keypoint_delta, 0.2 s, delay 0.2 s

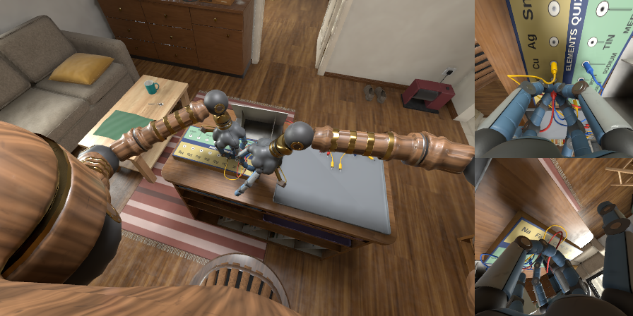R 37 681 409, -49 86 15, -82 -51 26, 0, tips 0 -7 166, 115 0 177, 0 8 167, -115 0 177. L -5 725 501, 23 97 -7, -44 17 88, 6, tips 0 12 178, 13 0 178, 1 -13 178, -12 1 178. Base. Camera 811, 0 83 55, 100 0 0

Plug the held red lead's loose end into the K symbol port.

R501510499506503499498499501t500509493i500500500m500488491r500500500 L503506499496499497491502507t500480487i472500480m500528481r526499482 B500500500
